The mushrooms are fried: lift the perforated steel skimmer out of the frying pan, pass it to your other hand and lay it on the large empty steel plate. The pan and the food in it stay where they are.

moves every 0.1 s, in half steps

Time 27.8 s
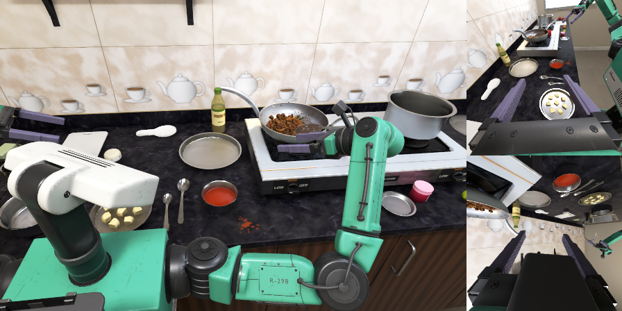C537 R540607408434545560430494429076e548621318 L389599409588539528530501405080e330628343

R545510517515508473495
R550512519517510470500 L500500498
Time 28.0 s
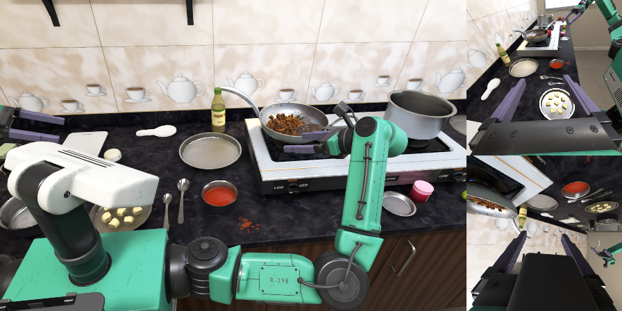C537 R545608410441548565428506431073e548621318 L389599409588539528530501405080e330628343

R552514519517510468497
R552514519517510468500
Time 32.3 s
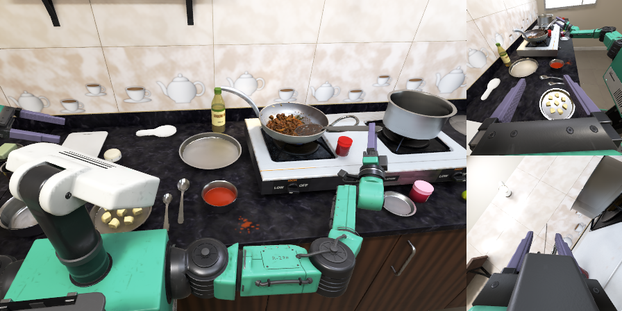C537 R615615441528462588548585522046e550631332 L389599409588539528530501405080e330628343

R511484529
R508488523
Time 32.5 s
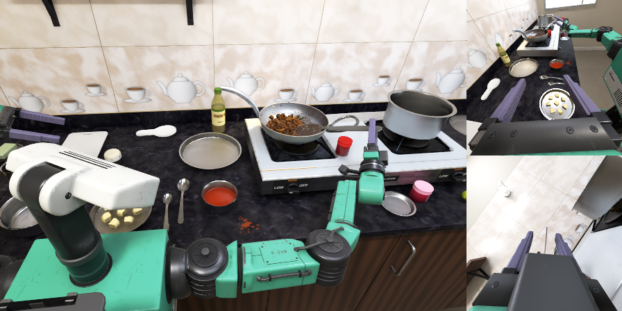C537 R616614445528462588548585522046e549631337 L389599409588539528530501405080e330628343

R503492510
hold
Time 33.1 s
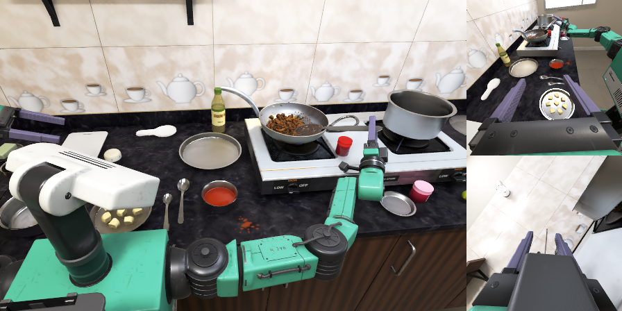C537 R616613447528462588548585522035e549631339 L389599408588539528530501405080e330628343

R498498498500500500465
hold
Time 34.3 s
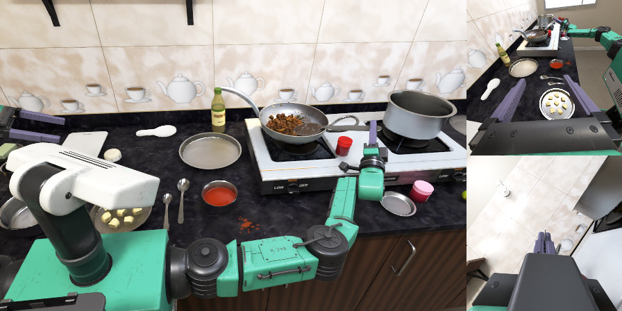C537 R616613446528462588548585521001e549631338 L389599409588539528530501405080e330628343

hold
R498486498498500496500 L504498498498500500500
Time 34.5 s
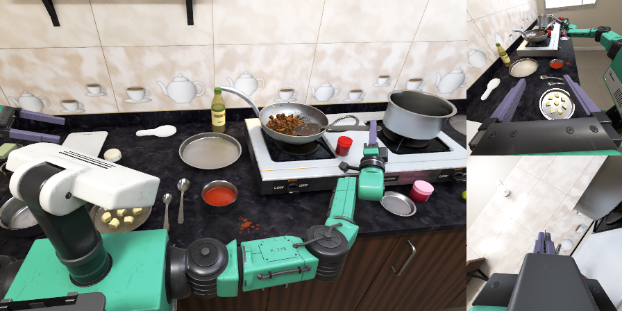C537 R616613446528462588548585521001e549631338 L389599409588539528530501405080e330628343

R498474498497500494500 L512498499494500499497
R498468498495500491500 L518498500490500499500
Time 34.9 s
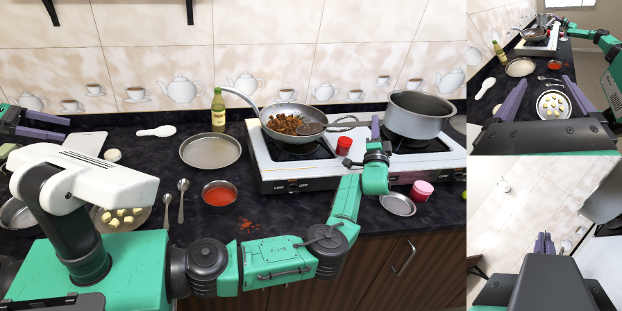C537 R616607446525464590554582518001e549630339 L393599409588541525530495405074e332628346

R499440494 L534494502484500500497
R487432491502496500500 L534496503484500498500
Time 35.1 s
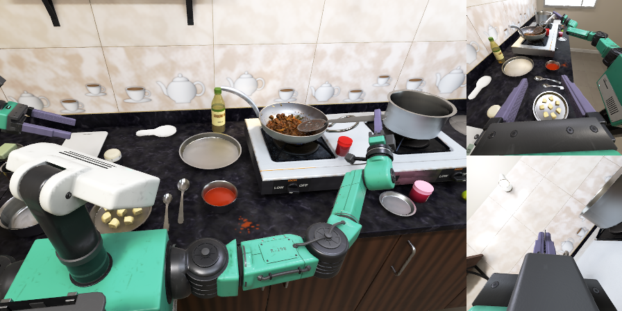C537 R616601446525465590555582517001e549630339 L397598410588543522530489405071e333627349

R471430487504490500500 L536496504484498498497
R457444488506480501500 L536496502482498500500
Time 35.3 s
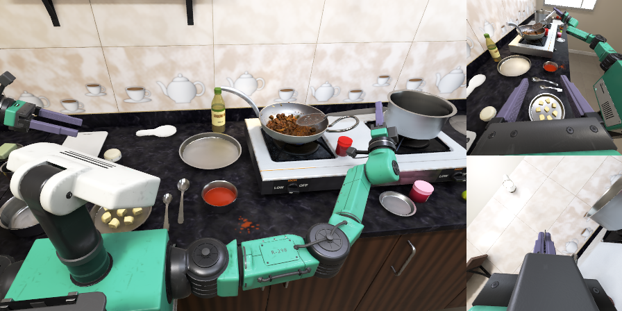C537 R614594445522464591554582519001e549629338 L401598410588543520530483406068e335626352

R449466491504470500500 L536496502482500500497
R442482494504464500500 L536496504482500498500
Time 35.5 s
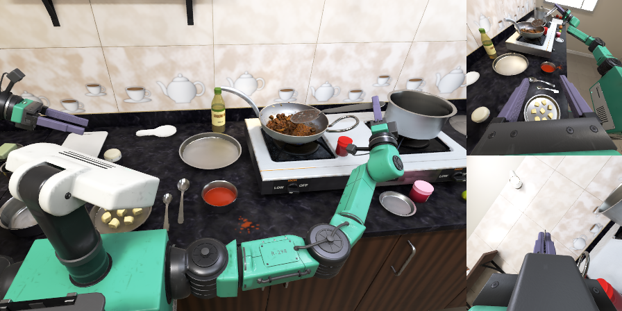C537 R608590444513463592552582525001e549629338 L405597411588545517530477407065e337624355

R434488497504462500500 L536496504482498498497
R426488496502462500500 L536496504482498498500
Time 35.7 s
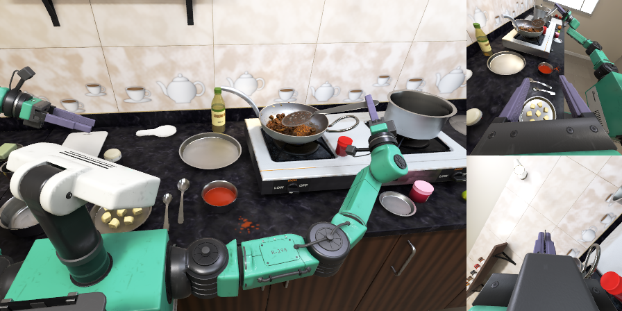C537 R602590444500463593548582533001e549629339 L409597412588546514530470410062e339623357

R420488494502462500500 L534498503482498500500
R414492493502462498500 L534496502482498500500
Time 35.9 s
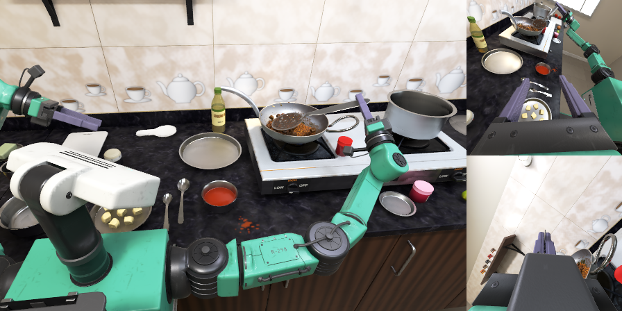C537 R594589444487463592542582539001e549629339 L413597412588547512531464412062e341622360

R410494495502462498500 L534496502484498500495
R406494494502462498500 L534498503484498498500
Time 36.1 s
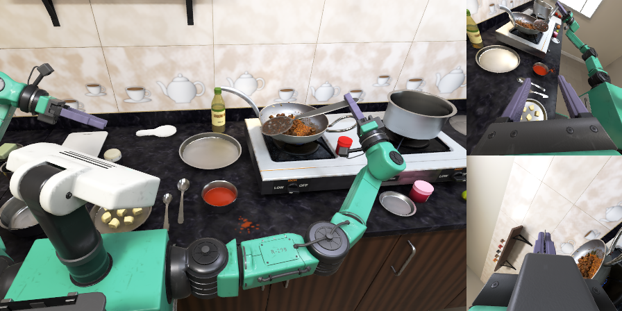C537 R585588444474463589537581545001e549629339 L417597413587548509531458415057e344621362

R402496494502462498500 L534498503482498498497
R398500493502464500500 L534498503482498498500
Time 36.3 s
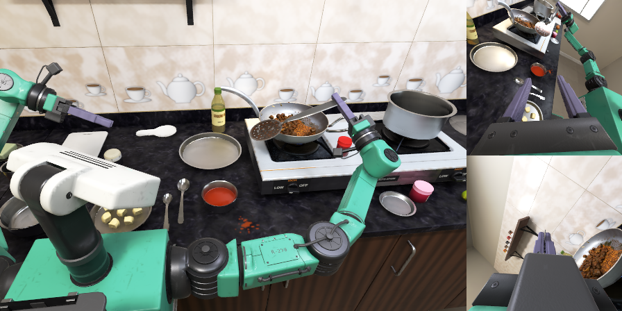C537 R574588443462463585531581550001e549629339 L421597413588548506532452418054e346620364

R396500491500464500500 L532498503482498500497
R392502491500462498500 L532498503482498500500
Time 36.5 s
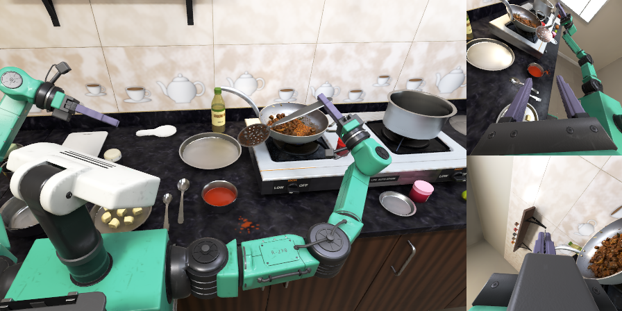C537 R564589443451463579525581553001e549629338 L425597414588548503532447422051e349619367

R390502491500462498500 L532498503482498498497
R388504490498462498500 L534498503482498498500
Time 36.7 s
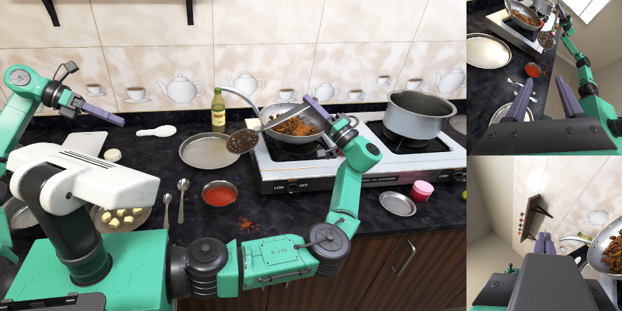C537 R552589442441463572518581556001e549629338 L429597415588548501533441426048e351618368

R387504488498462498500 L532498503484498500500
R387506486498464498500 L532498503484498500500
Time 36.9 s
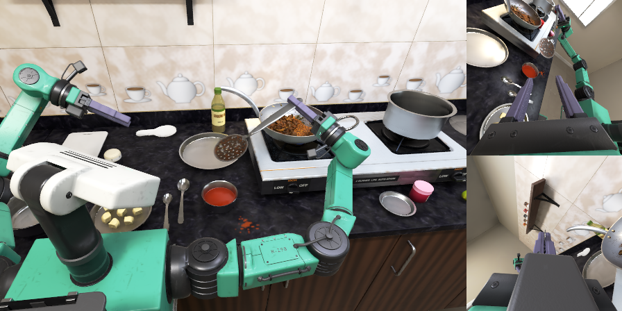C537 R540590441431465563511581557001e549629339 L432597415588548498533437430048e354617370

R389506486498464500500 L532500503482498500495
R389506486496464500500 L532500503482496498500
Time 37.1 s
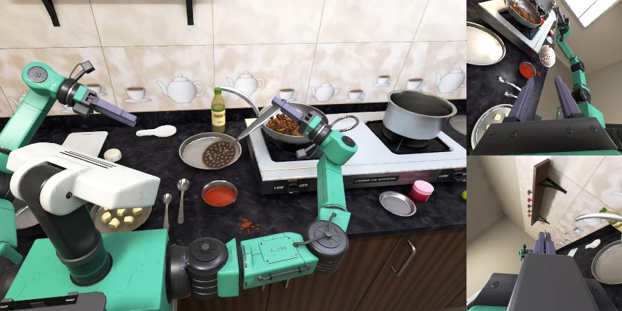C537 R528591440423466554504582558001e549629341 L436597416588548495534432435043e357616372

R389508486496462498500e493498527 L530498503482496498497
R389508483496464498500e493496531 L530498505482496500500
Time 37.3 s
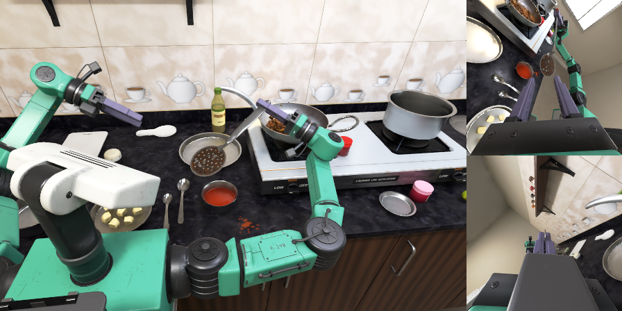C537 R517592439416467543496583556001e548629343 L440597417588547493534428440040e359616373

R389506483496464500500 L530500505484498500500
R393506481494464499500 L530500503484498498500
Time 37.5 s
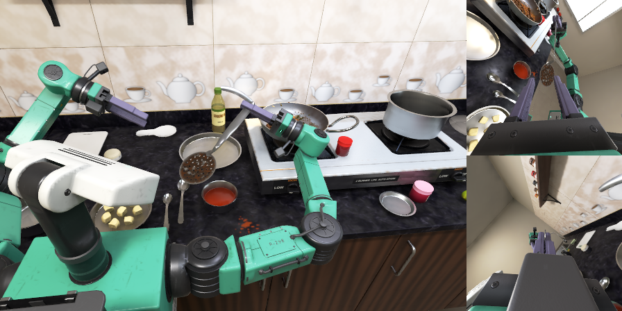C537 R505593437411468532489583554001e547629347 L443597418588547491535424445040e362615375

R395506481494464499500 L530500503482496498500
R396508479494464499500 L530500503482496500500
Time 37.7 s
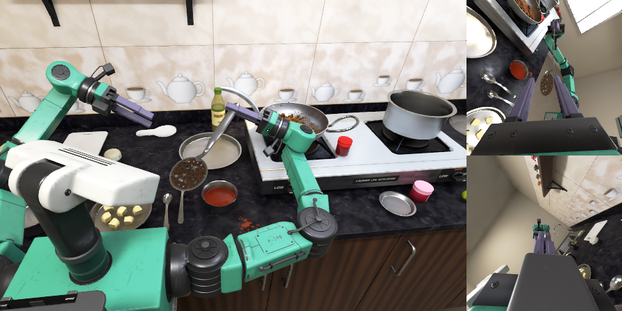C537 R494594436407469520483585550001e546629351 L447597418588546488535420451040e365614376

R400506478494464499500 L528498505484496500500
R404504476494464499500 L528498505484496498500
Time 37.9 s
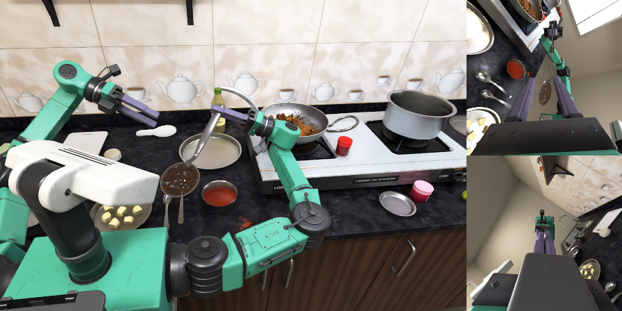C537 R483595434405469508476586546001e544630357 L450597419588545487536417457040e368614377

R406504474494464499500e473482549 L524500502486496499500e516500504
R412502475494466499500e471478547 L520502502488498499500e523500506
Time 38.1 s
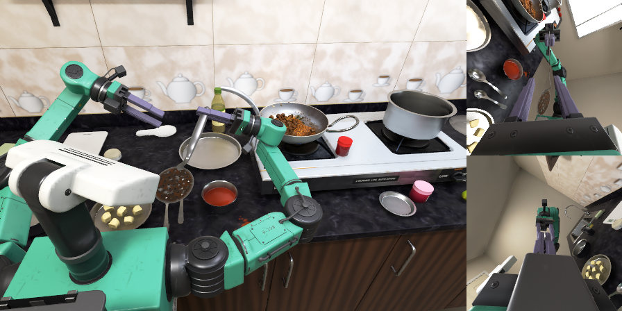C537 R473596431405469496470587540001e541629362 L453597420588544485536415462040e370613377

R422498474494470499500e469488543 L514500499490498499500
R442500480494476501500 L512500499492498499500
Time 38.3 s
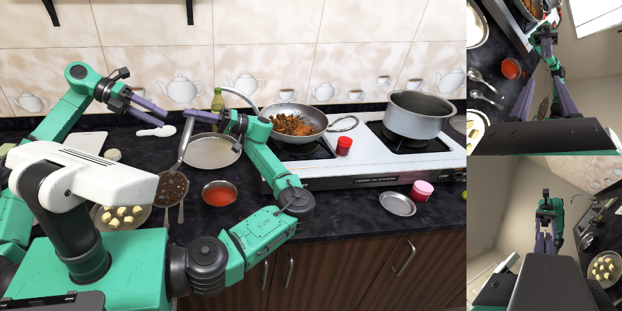C537 R464596429406470485466587535001e538628367 L455598420589543484536413466040e373614378

R463500484496484502500 L508498499494498499500
R481500490496492500500
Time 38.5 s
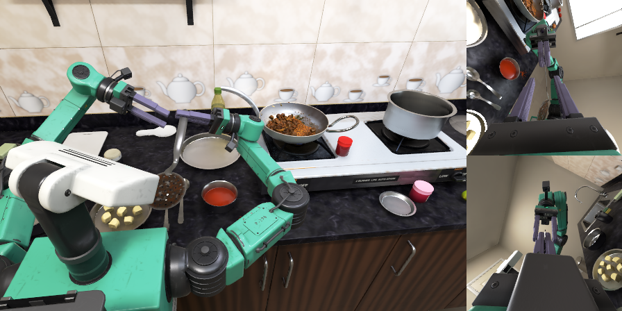C537 R460596427407469479463588531001e535628369 L456598421589543483536412468040e374614378

hold
hold
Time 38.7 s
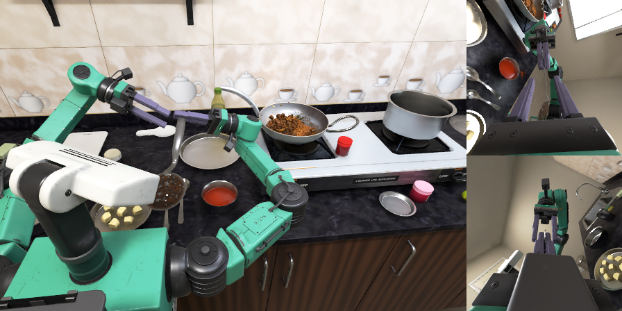C537 R459596427407469478463588530001e535628370 L456598420589543483536412468040e374614378

hold
L498498498
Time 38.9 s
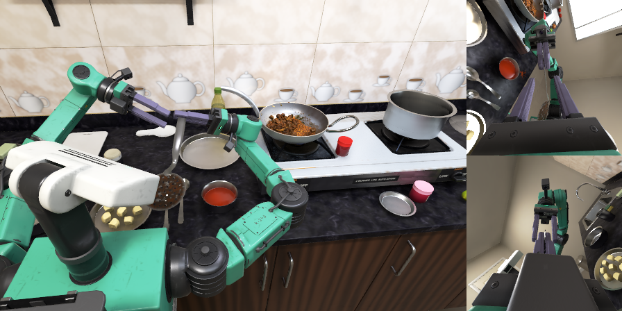C537 R459596427407469478463588530001e535628370 L456598420589543484536412468040e374614378

hold
hold
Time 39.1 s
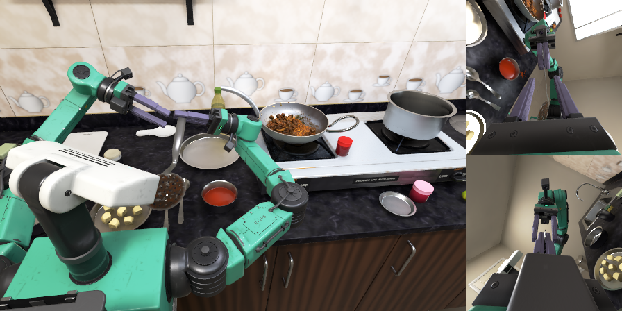C537 R460596427407469478463588530001e535628370 L456597421589543484536412468040e374614378

R498500498
hold
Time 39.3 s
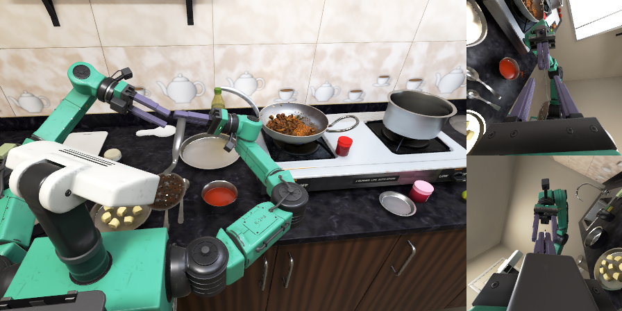C537 R460596427407469478463588530001e535628370 L456597421589543484536412468040e374614378

hold
hold
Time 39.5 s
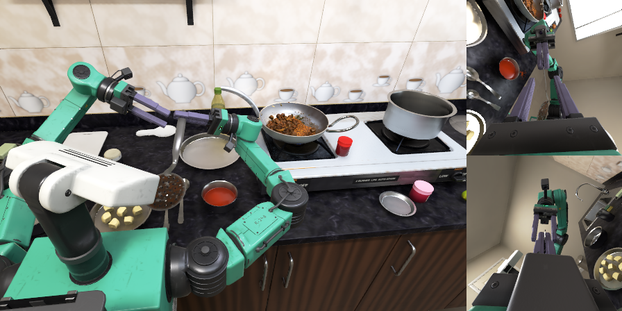C537 R460596427407469478463588530001e535628370 L456597421589543484536412468040e374614378

L517506494500504500500
L533514491502506500500
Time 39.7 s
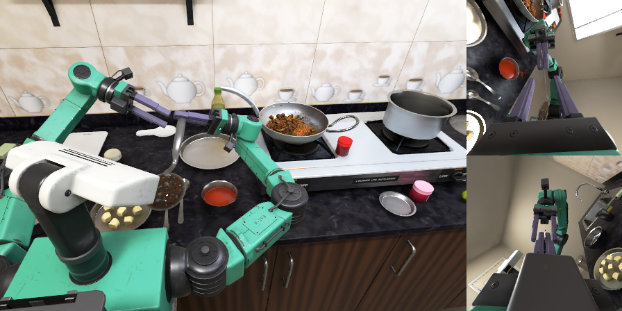C537 R459596427407469478464588530001e535628370 L457598420589543483536412468040e375614378

L543518488502506500500
L543518488
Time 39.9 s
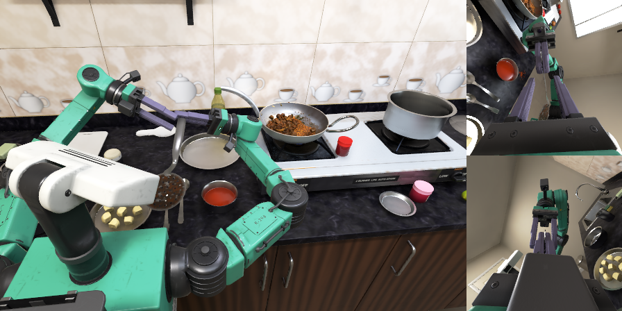C537 R460596427407469478463588530001e535628370 L462600420588543481535413467040e377614379

L537516488
L527512489500500500500
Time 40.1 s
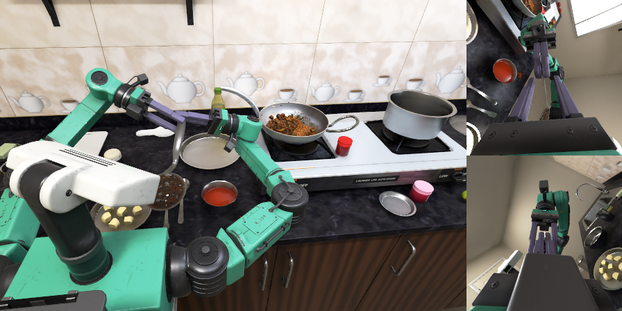C537 R460596427407469478463588530001e535628370 L467602419588543480535413466040e379615380

L515506493
hold
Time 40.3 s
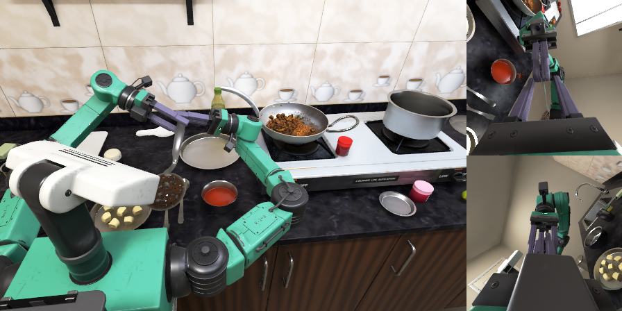C537 R460596427407469478463588530001e535628370 L469603418588543480535413466040e380616380

hold
L496498498500500500460
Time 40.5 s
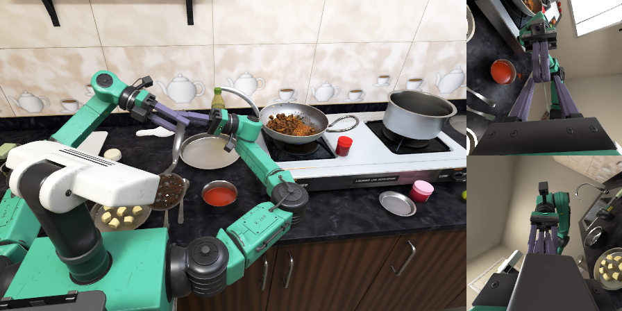C537 R460596427407469478463588530001e535628370 L469603418588543480535413467040e380616380

hold
hold
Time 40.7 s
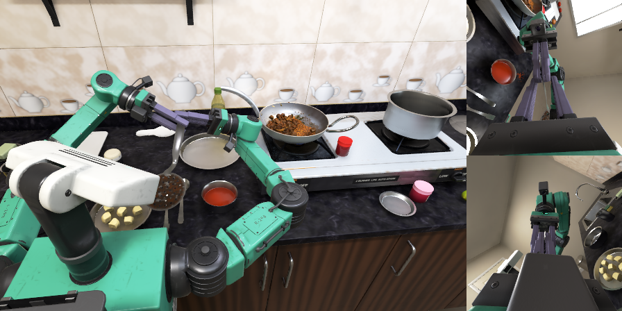C537 R460596427407469478463588530001e535628370 L469603418588543480535413467013e380616380

hold
R498498498
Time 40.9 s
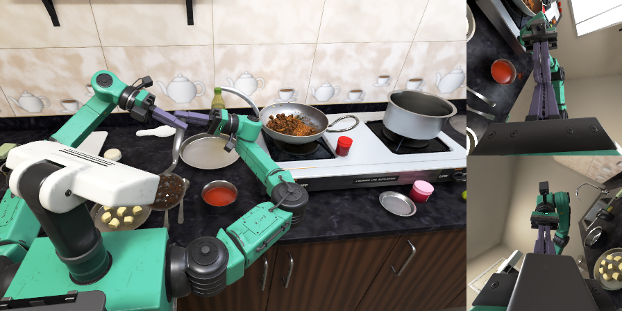C537 R460596427407469478463588530001e535628370 L469603418588543480536413467001e380616380

hold
hold
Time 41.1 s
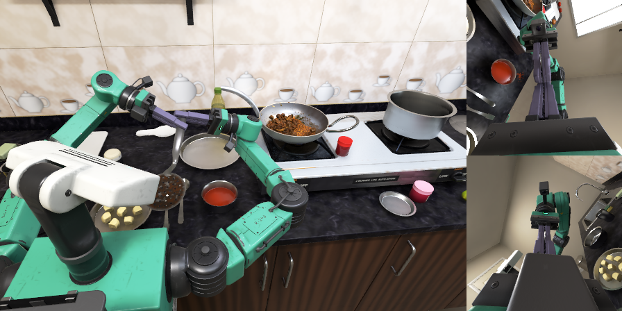C537 R460596427407469478464588530001e535628370 L469603418588543480536413467001e380616380

hold
hold
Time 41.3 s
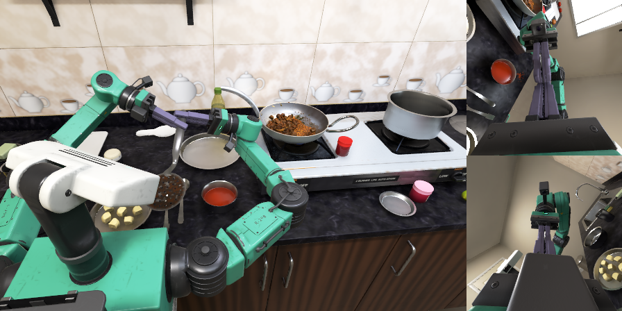C537 R460596427407469478464588530001e535628370 L469603418588543480536413467001e380616380

L497496494
L495496491
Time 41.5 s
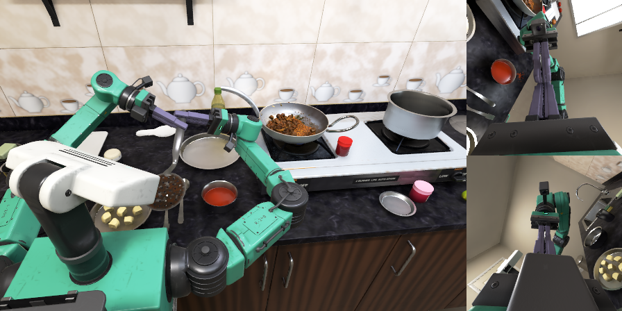C537 R460596427407469478463588530001e535628370 L469603418588543480536413467001e380616380

hold
L497496494
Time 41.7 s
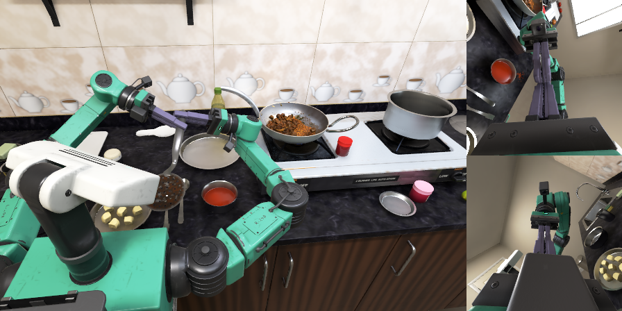C537 R459596427407469478463588530001e535628370 L468603418588543481536413467001e379616380

hold
R500500500498500500539
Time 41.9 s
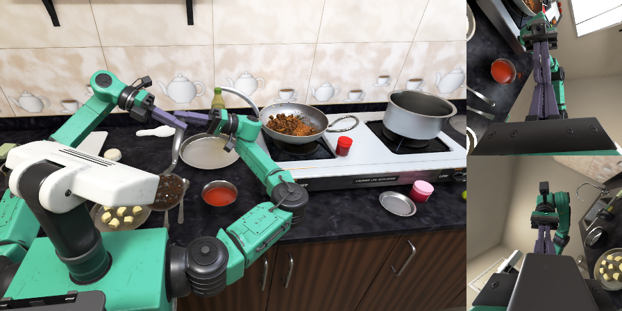C537 R459596427407469478463588530001e535628370 L468603418588543480536413467001e379616380

R500500502
R504502502
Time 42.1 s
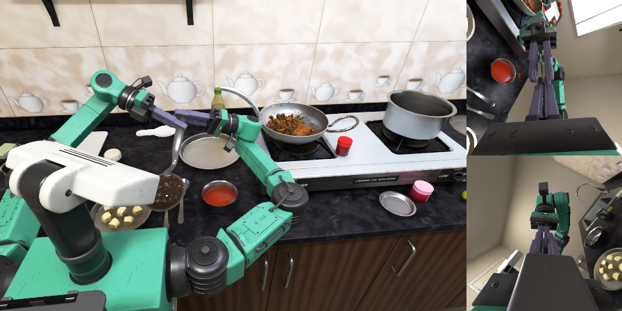C537 R460596427407469479463588530028e535628370 L469603418588543480536413467001e379616380

R520506504 L498498498
R539512508 L500498500
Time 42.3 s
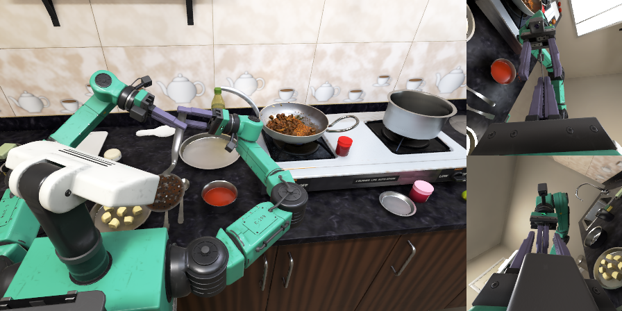C537 R461597428407469478463588530040e535628370 L468603418588543480535413466001e379616380

R555518510 L499500510
R559520510 L496502524498496500500
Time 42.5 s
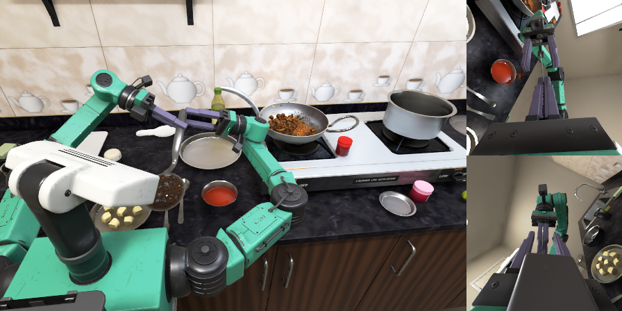C537 R467599429407469479463588530040e535629370 L469603419588543480535413466001e381615380

R542514506 L494508542494486499500
R518504502 L490514553492474499500
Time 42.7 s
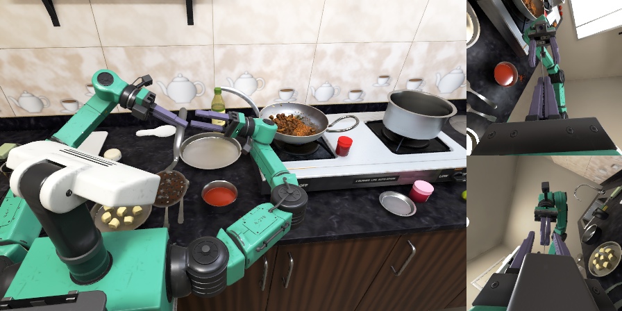C537 R473601430407469479463588530040e535629370 L468604423589543484537412469001e382615380

R504500498 L486520561490468501500
R498498498 L481522564488466501500
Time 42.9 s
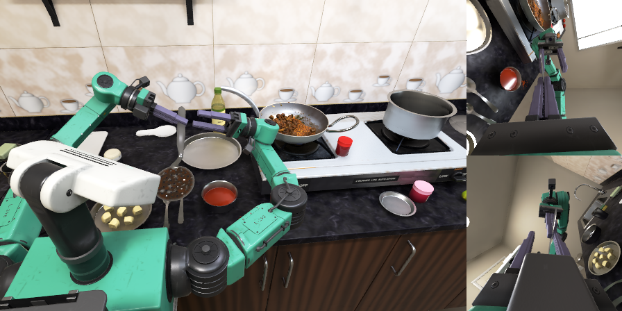C537 R474601431407469479463588529040e535629370 L467606430590543493540411477001e381616380

L483528567488464501500
L485534567490464501500
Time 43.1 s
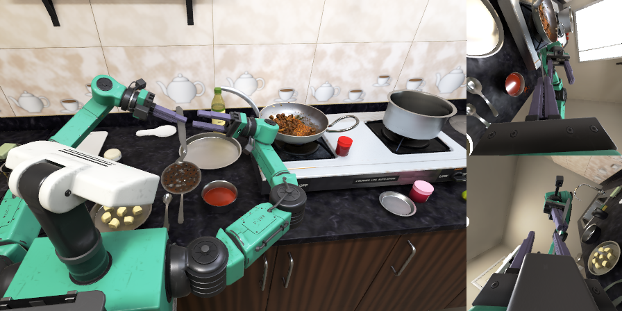C537 R474601431407469479463588530040e535629370 L466609438590543503543411486001e380617380

L481536564490464501500
L479538564490464501500
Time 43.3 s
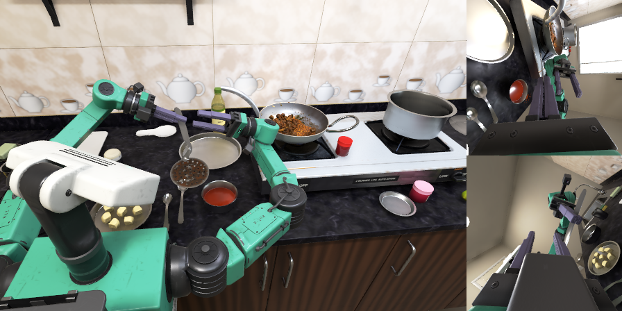C537 R474601431407469479463588530040e535629370 L464613445589543513544410495001e378618380

L478542562490464501500
L478544562492464501500
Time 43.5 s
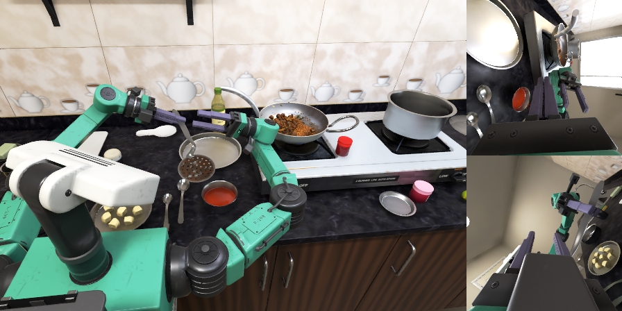C537 R474601431407469479463588530040e535629370 L462618453587544523544411505001e377620380

L476548560492464499500
L476550558492464499500
